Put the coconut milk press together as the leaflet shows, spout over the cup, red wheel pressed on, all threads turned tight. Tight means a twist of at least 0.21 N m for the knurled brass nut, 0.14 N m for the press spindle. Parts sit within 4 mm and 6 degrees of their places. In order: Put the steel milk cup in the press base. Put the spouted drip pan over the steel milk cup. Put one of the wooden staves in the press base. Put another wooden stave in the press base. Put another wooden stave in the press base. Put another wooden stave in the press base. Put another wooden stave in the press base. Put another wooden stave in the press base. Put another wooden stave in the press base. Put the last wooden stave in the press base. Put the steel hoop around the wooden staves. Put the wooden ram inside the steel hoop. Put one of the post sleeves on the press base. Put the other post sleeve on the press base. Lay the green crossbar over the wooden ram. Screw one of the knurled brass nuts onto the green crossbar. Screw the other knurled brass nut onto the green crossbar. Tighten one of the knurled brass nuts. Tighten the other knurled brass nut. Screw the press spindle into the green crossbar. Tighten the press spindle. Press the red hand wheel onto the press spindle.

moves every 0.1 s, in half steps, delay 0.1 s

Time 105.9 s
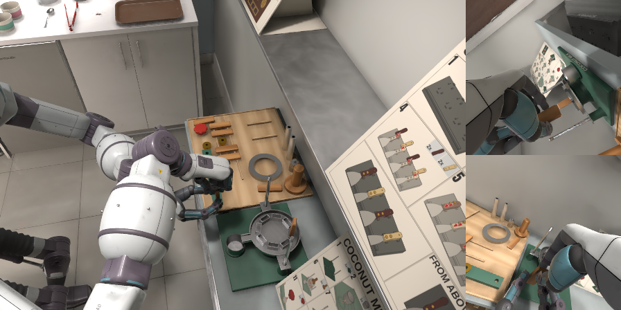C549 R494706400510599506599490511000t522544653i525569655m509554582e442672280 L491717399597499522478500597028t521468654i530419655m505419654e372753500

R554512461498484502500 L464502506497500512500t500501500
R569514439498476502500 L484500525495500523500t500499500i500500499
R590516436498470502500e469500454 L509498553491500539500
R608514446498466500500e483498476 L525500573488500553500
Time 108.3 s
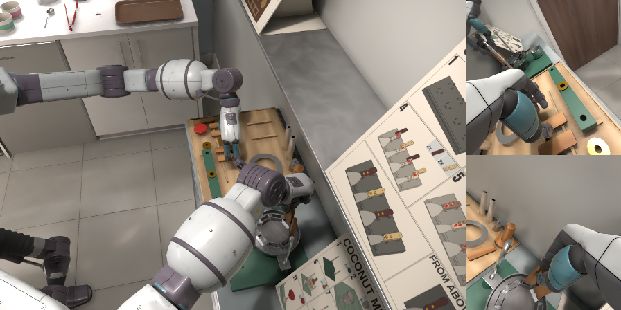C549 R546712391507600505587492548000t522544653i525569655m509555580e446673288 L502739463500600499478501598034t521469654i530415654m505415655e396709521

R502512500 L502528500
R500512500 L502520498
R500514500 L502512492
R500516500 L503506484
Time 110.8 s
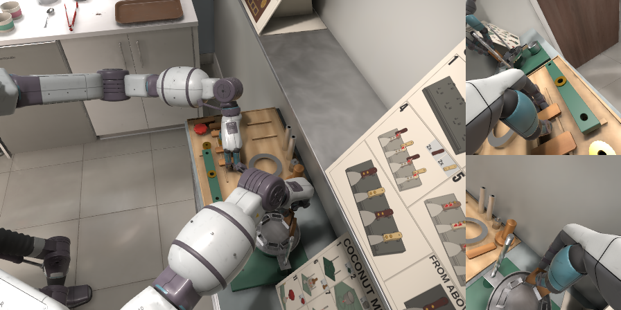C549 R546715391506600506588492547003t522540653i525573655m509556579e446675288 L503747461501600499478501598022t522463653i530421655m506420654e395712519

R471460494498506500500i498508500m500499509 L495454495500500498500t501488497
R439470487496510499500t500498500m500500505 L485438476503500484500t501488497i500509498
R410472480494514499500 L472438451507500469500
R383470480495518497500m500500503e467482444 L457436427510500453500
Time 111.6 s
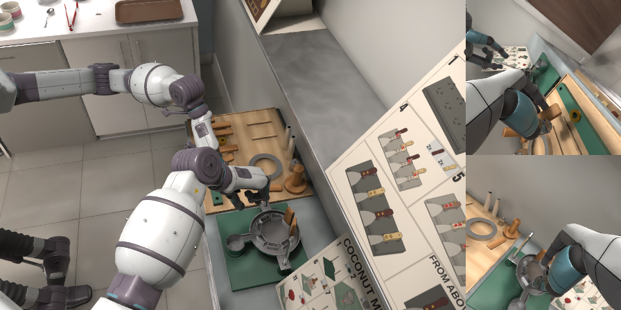C549 R512702388510599498596491528014t522534653i523582655m509555589e439667275 L494725441546588511477500597021t521462653i530421655m506420655e386712528

R407486568488524497500m500500503e540478568 L482486422513502433500
R429496552490520500500 L485494421515502434500
R451506534494514501500 L487496421515500434500
R476508515 L489496422513500433500
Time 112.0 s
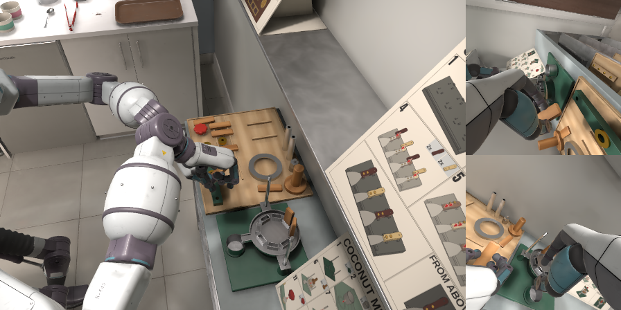C549 R495700399511599490599490514014t522534653i523582655m509554593e445664286 L491721425580557518478500597021t521462653i530421655m506420655e380722526

L493500421515500434500
L498502418514500438500
L503502415512500445500
L504504425511500461500
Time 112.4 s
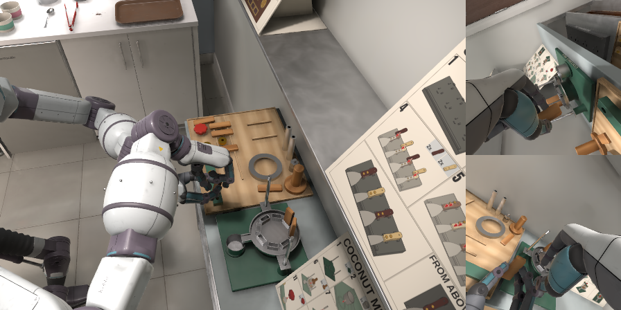C549 R493700400511599489599491512014t522534653i523582655m509554593e447664289 L491718409596515521478502598021t521462653i530421655m506420655e374742513

L506504444508500475500
L506504471
hold
R500500502 L500502500500500498500
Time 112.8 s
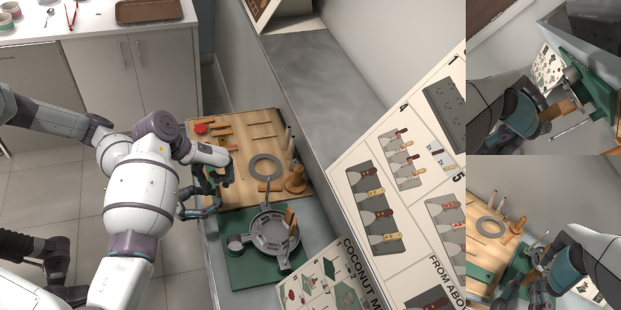C549 R493700400511599489599491512014t522534653i523582655m509554593e447664289 L492717399598500522478501598021t521462653i530421655m506420655e372753500

L500504500
hold
R502502500t500501500i501496500
R506516499498498502500t500504500i501493500
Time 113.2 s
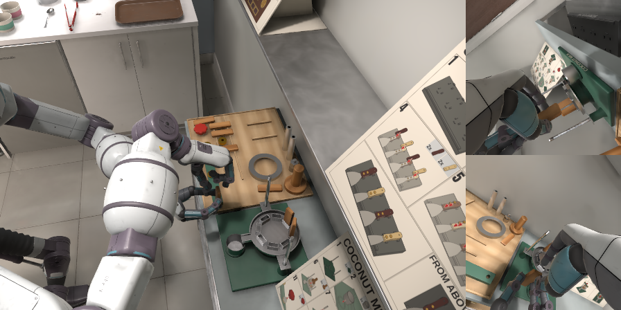C549 R493700401511599489599491512013t522534653i523582655m509554593e447664289 L492717399598499522478501598021t521462653i530421655m506420655e371754499

R508532500497498505500t500504500i501493500
R506534499497498505500t500504500i501493500
R504524501t500504500i501493500
R500512500t500504500i501493500
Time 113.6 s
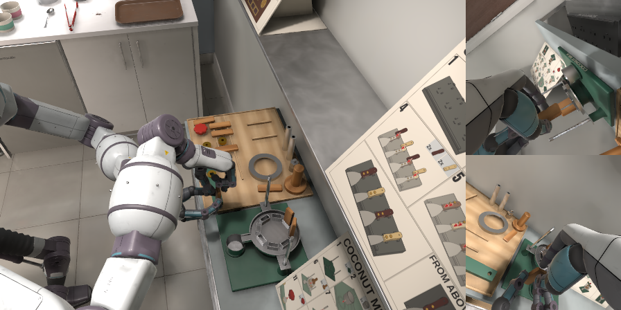C549 R494706401508599487599494514005t522539653i524573656m509554593e447666289 L492718399598499522478501598021t521462653i530421655m506420655e371754499

Rt500504500i501493500
R500502500t499504500i500496499
Rt499501499i500495498
Rt500506498i501492497m500500498
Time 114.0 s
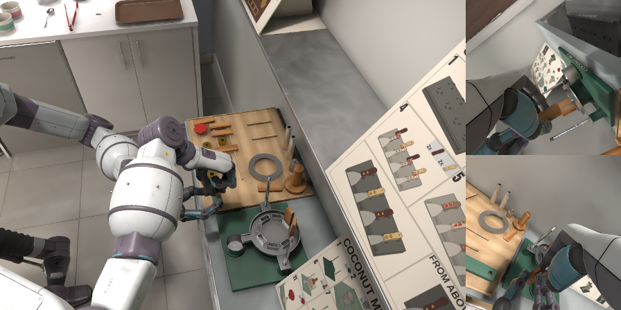C549 R494707401508599487599494514000t521542654i524569656m509554593e447667289 L492718399598499522478501598021t521462653i530421655m506420655e371754499

Rt501510497i502488496m500499496
Rt501512497i502487496
Rm500500496
Rm500500496 Lt501491498i500506498
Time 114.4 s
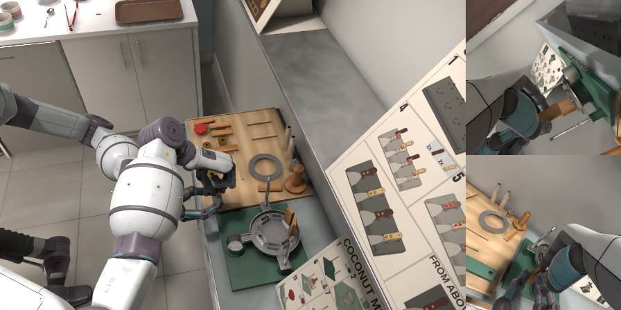C549 R495707401508599487599494514000t521543653i525567655m509554589e447667290 L492718399598499522478501598021t521462653i530421655m506420655e371754499

R500498500m500500496 L500498500t500497499i500502499m500501499
R500496500m500500496 L502496500t500501500i500499500m500499500
hold
Rt502511497m500500496 Lt500501500i500499500m500499500
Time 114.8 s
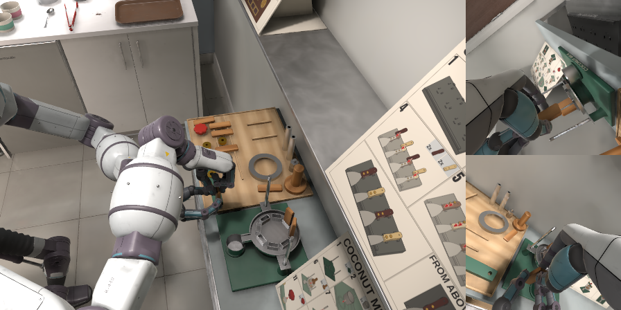C549 R495706401508599487599494514000t521542653i525567655m509554584e447667290 L492717399598499522478501598024t521464654i530420655m506419654e372753499

Li500499500m500499500
R502500498 L496500499t500503500i500497500m500497500
R515502497500506500500m500501498 L476502497t500506500i500494500m500494500
R528506494500514500500e506496511 L460504495499500504500t500505500i500496500m500496500
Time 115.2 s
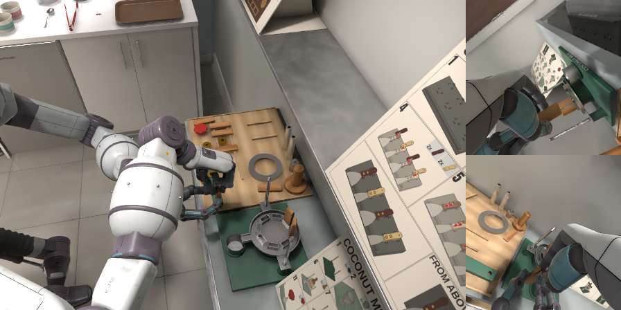C549 R495706401508599487599494514000t521542653i525567655m509554580e447667289 L491717399598499522478501598028t521466654i530417655m506417655e372753499

R535508481500526500500e507496514 L463502508497500512500t500502500m500499500
R536506467500538498500e507498516 L482500533495500523500
R541506456498552498500e510502521 L506500565491500539500
R546508449498562498500e513498532 L524496587488500555500
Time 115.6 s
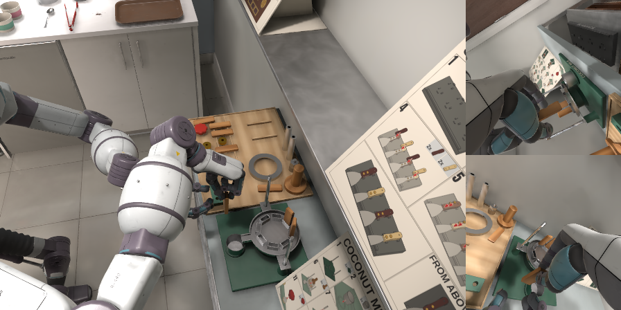C549 R502708396506599486599493492000t521542653i525567655m509555579e448667292 L485718403597510522478501598034t521469654i530414655m506415655e370752503

R554510451498566498500e515476534 L532500603486500564500i500501499
R559508454498564498500e515446536 L535500608485500566500
R566504461497562497500e517428551 L535500610485500566500
R573504465497564497500e519430564 L535502612485500568500e524402557
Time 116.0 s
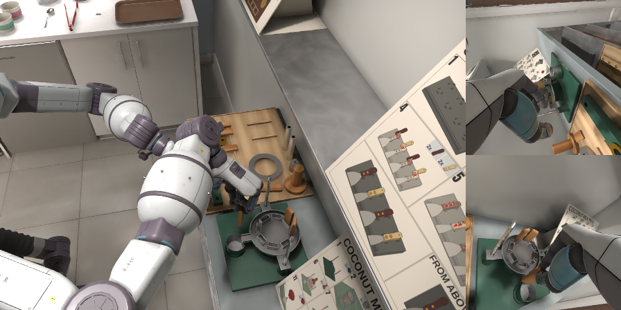C549 R513710386499599485586493450000t521542653i525567655m509555579e451662298 L491720423584551519478501598034t521469654i530415654m506415655e377731521

R578502470498562498500e519440572 L535506618484500570500
R578504472498558498500e516446575 L536516625484500572500
R578504472498546498500e513454570 L537520631484500572500
R580506473498532498500e508458563 L534532634484500574500
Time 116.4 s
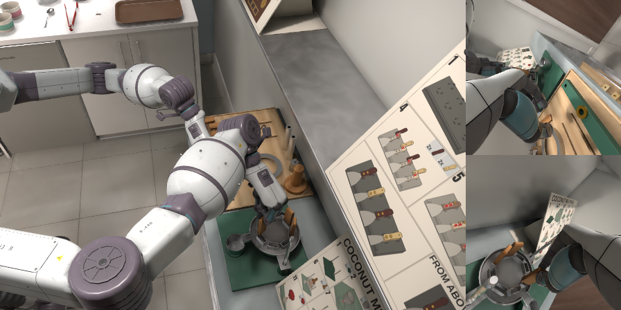C549 R528711380493599485558492419000t521542653i525567655m509555579e454650311 L496724446550586511478500598034t521469654i530415654m506415655e381713531

R572508473498518498500e506476548 L527542627485500568500
R562500479e503488531 L524544614487498561500
R538502486e502498517 L517548582490498543500
R516506491 L508556547496500526500
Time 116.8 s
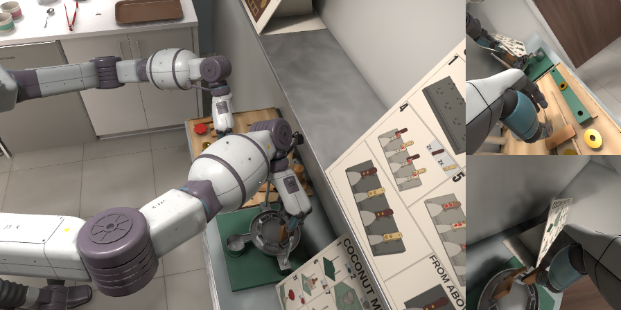C549 R542712375492599485548491413000t521542653i525567655m509555579e456644322 L499732470508600500478502598034t521469654i530415654m506415655e389706529

L504540517500500510500
L499522506
L500506502
hold
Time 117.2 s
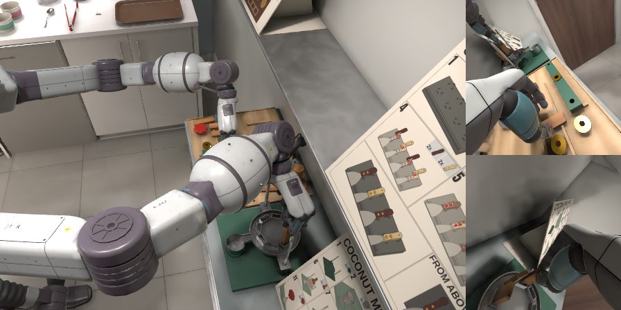C549 R543712374493599485548490413000t521542653i525567655m509555579e456644323 L499739474501600499478501598034t521469654i530415654m506415655e391707526

hold
R500504502 L502508500
R502506502502502500500 L504520501502500500500
R502510502502504500500 L504528501
R502512500 L502526498
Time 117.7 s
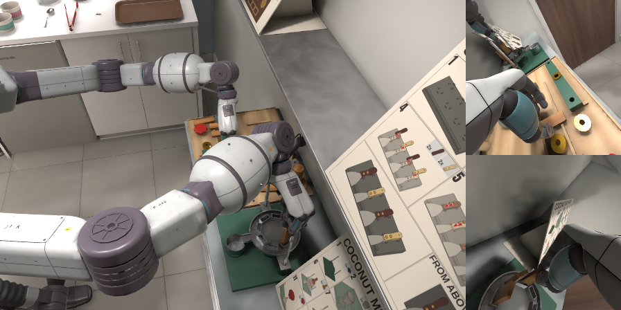C549 R543713375493599486548491413000t521542653i525567655m509555579e456645323 L500741474501600500478501598034t521469654i530415654m506415655e391707526

R500516500 L501516494
R500516500 L503506488
R500516500 L504500482
R500514500 L504500480
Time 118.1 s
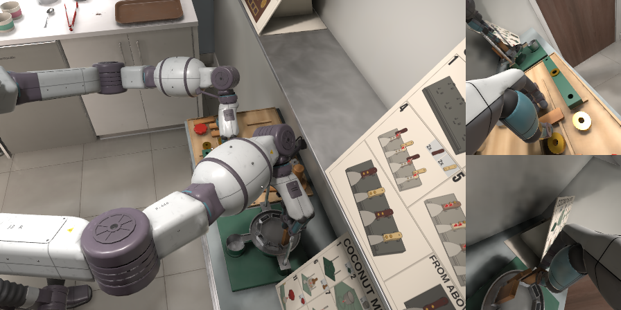C549 R543716375492599486547491412000t522542653i525567655m509555579e456647323 L500745473500600500478500598034t521469654i530415654m506415655e391709525

R500512500 L503500484
R500508500
R500504500 L500500502
L498500510
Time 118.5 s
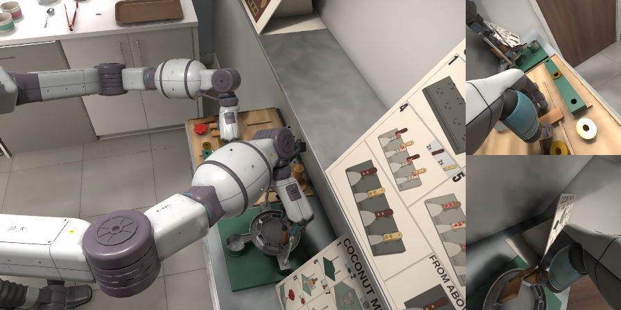C549 R543718375492599486547491412000t522542653i525567655m509555579e456648323 L501745470501600500478500598034t521469654i530415654m506415655e393709524

L497506512
L498512508
L500514502
Rt503512496i502489496m500501499
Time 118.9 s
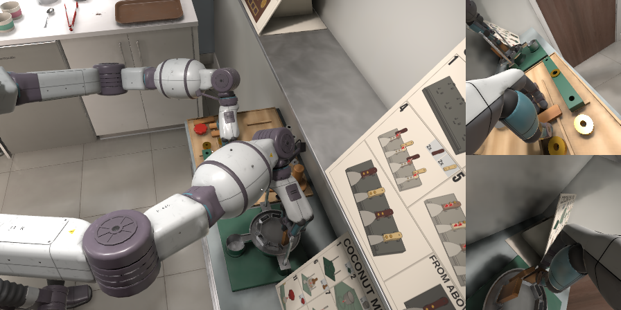C549 R543718375492599486547491412000t522542653i525567655m509555579e456648323 L500746472501600500478500598034t521469654i530415654m506415655e392709524

L500502500
hold
Rt502511497 Lt500499500i500499500
Rt501505499i501495499 Lt500495500i500503500m500504500
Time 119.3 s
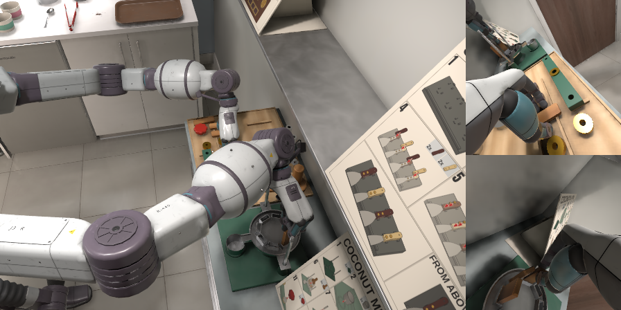C549 R543718375492599486547491412000t522543653i525567655m509556578e456648323 L500747472501600500478500598034t521469654i530415654m506415655e392710524

R500498500t500499500i499500500 L500502500t500494500i500504500m500505500
Ri500501500 Lt500494500m500505500
R500498500 L498502500t500495500i500504500m500505500
Rt501500500i500501500 Lt500500499i500504500m500502500
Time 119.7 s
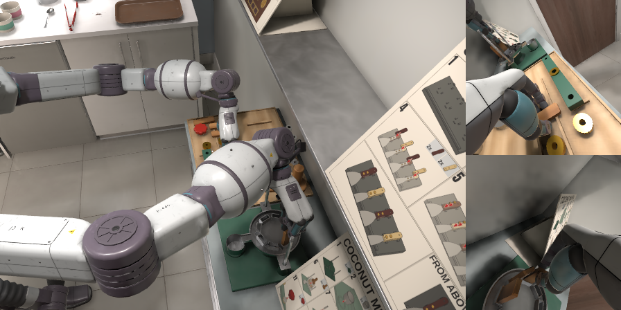C549 R543718375492599486547491412001t522541653i525569656m509556578e456648323 L500747472501600500478500598024t521464654i530419654m506420655e392710524

Rt500499500i500501500 Lt500497499i500501500
R500486500t500495500i499506499m500499502 Lt501492498i500502499m500502499
R500466500t500491500i499512499m500499507 Lt501487497i500504498m500503498
R493454503500496498500t500492500m500499508e494468490 L500486500i500506498
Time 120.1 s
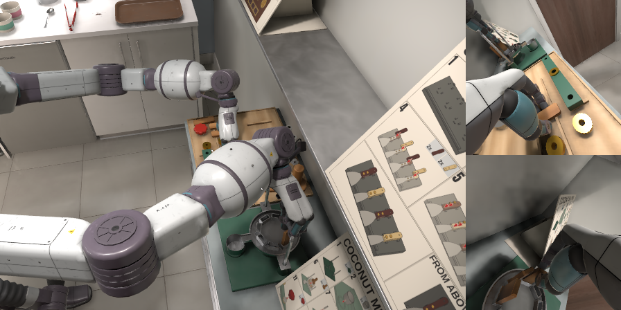C549 R543716375492599486547491412006t522538653i524572655m509555580e456648323 L500747472501600500478500598022t522463653i530420654m506421655e391710524

R482456506502490498500t500496500i499507500m500500504 L498462498500500498500t501488497m500504498
R458462515505478497500m500498505 L492442482503500488500
R429472525509462496500t500501500m500498505 L478440458505500477500
R402474536511448496500t500502500 L467440429508500463500
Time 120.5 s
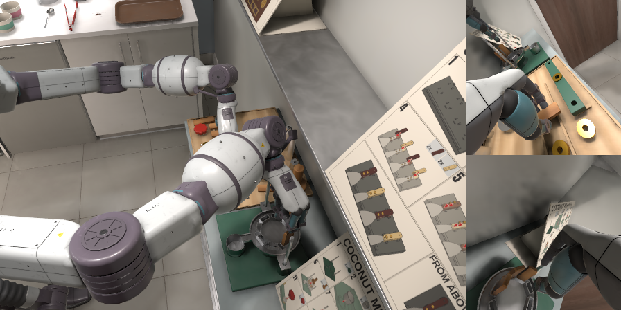C549 R538708377496599488556492418015t522532653i523582655m509553588e455642318 L500740470506600501478500598021t522462653i530419654m505420654e391708525

R389472541513440495500m500500503e462474395 L457436408511500449500
R390472545515434495500m500501502e459476401 L454442395511500439500
R399478547517432496500 L458450392512500435500
R410486548517432496500m499501501 L468468395513502433500
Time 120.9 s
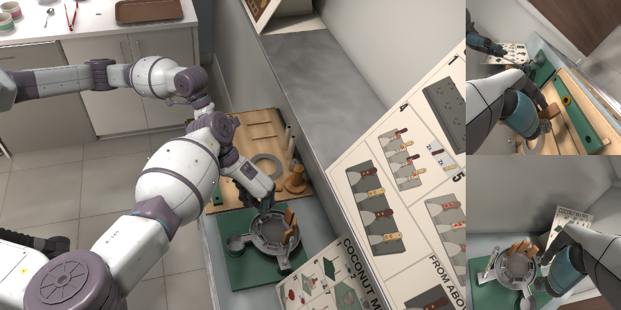C549 R516703386504600496585494448013t522534653i523582655m509553592e448637298 L493727452541591510477500597021t522462653i530419654m505420654e382711532

R419488550517432496500 L482480398515502434500
R426490545515436497500m500501501e466512433 L487492401515502434500
R433490543515442497500e468510442 L491494402513502433500
R446496533513454497500 L491498402513502431500
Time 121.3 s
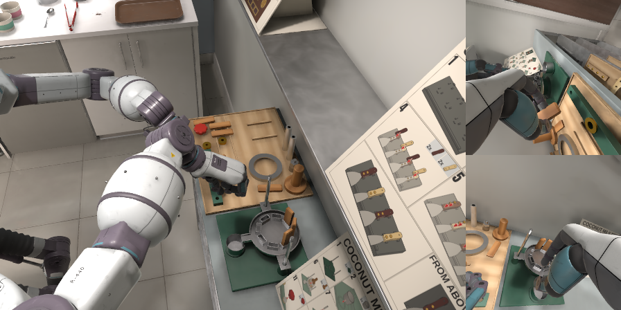C549 R500700396507599508599494490014t522534653i523582655m509554593e441639283 L491721431577561517478500598021t522462653i530419654m505420654e377720530

R464506523509468498500 L495500405515500432500
R483512513506482499500 L497502403514500436500
R494508507504492501500 L504502400513500439500
L505504411511498451500
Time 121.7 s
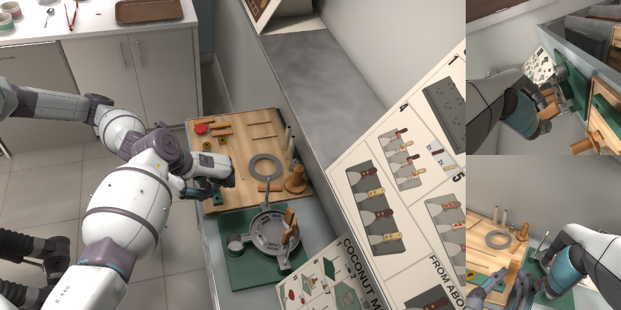C549 R493701400506599515599492510014t522534653i523582655m509554593e437641276 L490718412596520521479501598021t522462653i530419654m505420654e373740516

L507506430509498469500
L507504459506500483500
L506504483
hold
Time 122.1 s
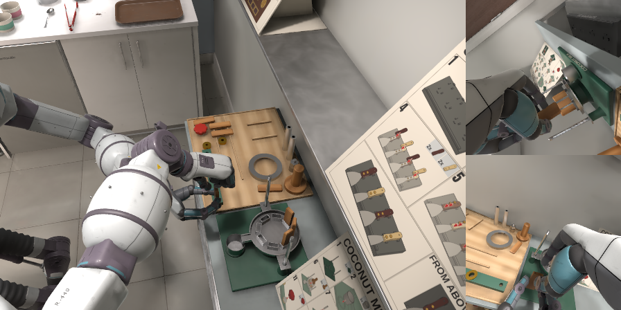C549 R493701400506599515599493510014t522534653i523582655m509554593e437642276 L491717399598499522478500598021t522462653i530419654m505420654e371754499

hold
hold
hold
R500514500494500499500t500501500i500498500
R498528502490500498500t499504500i500495500
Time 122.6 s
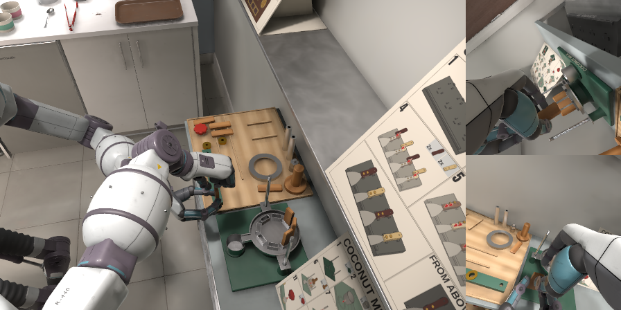C549 R493701400506599515599493510014t522534653i523582655m509554593e437642276 L492718399598499522478500598021t522462653i530419654m505420654e371755499

R500532502490500498500 Lt500489497m501504499
R500524500t500504500i501495500
R500514500t500504500i500495500
Rt500504500i500495500
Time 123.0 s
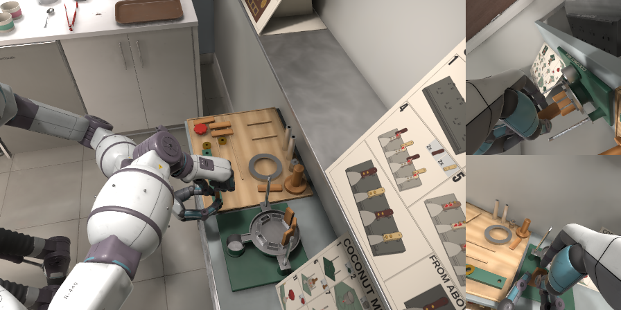C549 R493706400507599510599492511007t521538653i524577655m509554593e439643278 L492718400598499522478500598021t521462653i530419654m506420654e371755499

Rt500504500i501495500
Rt500504500i501495500
Rt500504500i501495500
Rt500504500i500500499
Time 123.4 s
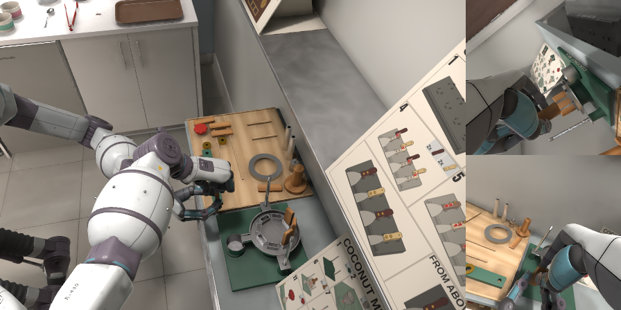C549 R493707400507599510599492511000t521543653i524571655m509554593e439643278 L492718399598499522478500598021t521461653i530419654m506420654e371755499

Rt500503499i500495498m500500499
Rt501507498i501491497m500500496
Rt501510497i502486496 Lt500492498i500505499m500504499
Rt501510497i502488496m500500496 Lt500497500i500502500m500501500
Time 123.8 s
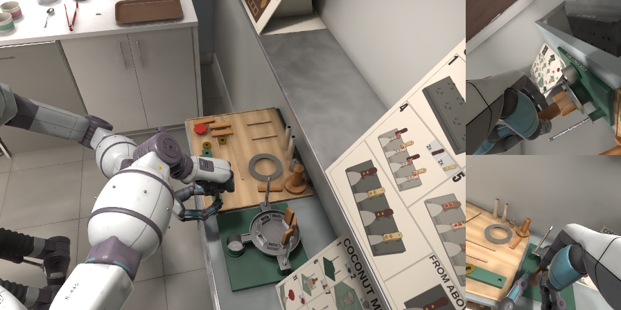C549 R493707400507599510599492511000t521544653i524570655m509554591e439643278 L492718399598499522478500598021t521461653i530419654m506420654e371755499

R500498500t501511496i502488496m500500496 L500498500t500501500i500499500m500499500
Rm500500496
R500498500m500500496 Lt500501500i500499500m500499500
Lt500501500i500499500m500499500
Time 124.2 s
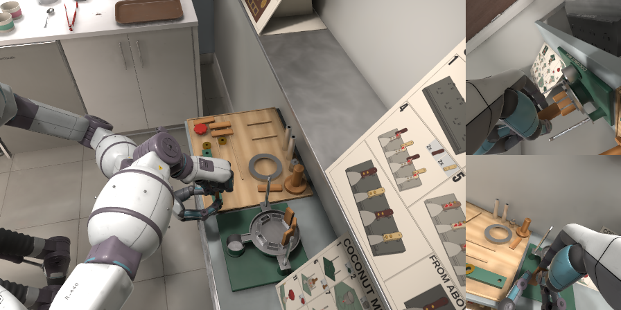C549 R493707400507599510599492511000t521544653i524569655m509555586e439643278 L491717399598499522478500598024t521463653i530418654m506419655e371754499

R502500500m500500496 L498500500t500503500i500497500m500497500
R515502497500494500500e497494497 L479502495t500504500i500496500m500496500
R530504494502488500500m500500496 L460502495500500502500t500504500i500497500
R537504480502474500500 L461502512498500510500t500503500i500499500
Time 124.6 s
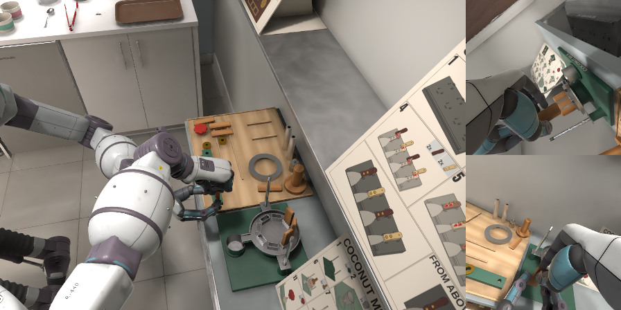C549 R494707400507599510599492512000t521544653i525569655m509555581e439643278 L490717399598499522478500598030t521466653i530415654m506416655e370755499

R538506465502462500500m500501498 L478500536496500518500
R543508454502450502500e465516447 L497500567494500529500i500501500e499478533
R548510451502444502500e465504453 L509500588491500539500e515420591
R551508456502444502500e476502468 L512500601490500543500e522388613
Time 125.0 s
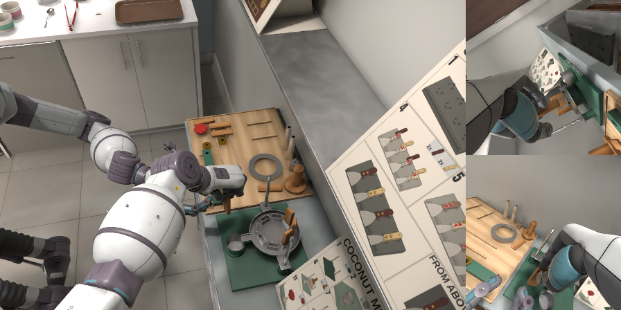C549 R502708395503599512593493535000t521544653i525569655m509555579e434646270 L485718406597511522478500598034t521469653i530414654m506414655e368753505

R552504467504448501500e491508486 L517494608490498543500e516380612
R552510477503450503500 L516504604490500547500
R558504488502450502500 L520498605490500545500
R564504498502448502500e535562536 L519498607490500545500
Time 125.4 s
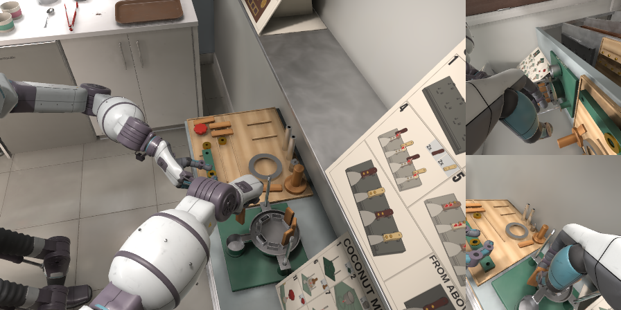C549 R512710388497599513574494567000t521544653i525569655m509556579e432647267 L487720426589540520478500598034t521469653i530415654m506414655e370732526

R566504506502448502500e546576553 L520502615489500549500
R566508506502448502500e550564569 L523502628488498555500
R564506516502452500500e552540581 L523506636487498557500
R565504529502464500500e551524591 L522506640486500556500
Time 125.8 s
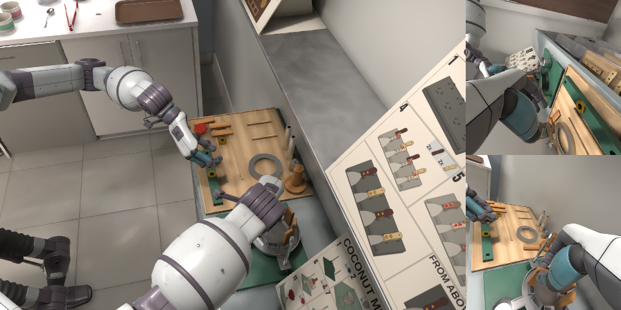C549 R525710388491599512545494589000t521544653i525569655m509556579e441659278 L489722448571569516478500598034t521469653i530415654m506414655e369713539

R559508538500480500500e548516590 L518514639486500554500
R549508539498492500500e533506573 L516518639488500553500
R532506530 L512526638489500551500
L511532636491500551500
